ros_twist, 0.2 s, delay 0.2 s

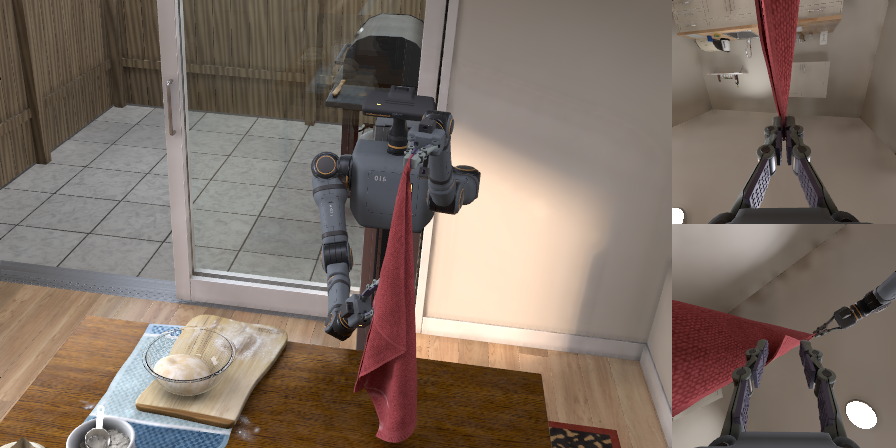R 690 26 383, 39 50 78, -78 -27 56, 43. L 758 67 769, 98 -21 -4, 21 98 0, 2. Camera 2259 110 1376, -88 -12 -46, -15 99 4

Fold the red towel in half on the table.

right_twist: {linear: {x: 0.004, y: 0.005, z: 0.005}, angular: {x: 0.00, y: 0.00, z: 0.00}}
right_gripper: {position: 0.043}
left_twist: {linear: {x: 0.000, y: 0.000, z: 0.000}, angular: {x: 0.00, y: 0.00, z: 0.00}}
left_gripper: {position: 0.000}
